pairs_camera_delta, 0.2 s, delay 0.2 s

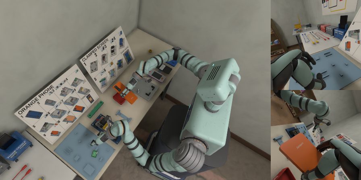R -60 16 1109, -45 54 71, -49 52 -70, 69, tips 14 -1 104, 17 81 105, 3 81 105. L -229 275 992, -53 13 83, 55 -69 47, 17, tips 14 -19 90, 14 -60 92, 5 -37 63. Base. Camera 1105, 7 -52 -85

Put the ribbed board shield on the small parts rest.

R: position x=+29 y=-46 z=+31 rotation rx=-2.6 ry=-6.9 rz=+4.0 grip=-15 thumb thumb_x=+0 thumb_y=+21 thumb_z=+0 index index_x=+0 index_y=-16 index_z=+1 middle middle_x=+0 middle_y=-7 middle_z=+0 | L: position x=+32 y=-55 z=+57 rotation rx=+0.1 ry=+0.3 rz=+0.0 grip=+1 thumb thumb_x=+0 thumb_y=+0 thumb_z=+0 index index_x=+0 index_y=+0 index_z=+0 middle middle_x=+0 middle_y=+0 middle_z=+0 | base forward=+0 left=+0 turn_left=+0.0
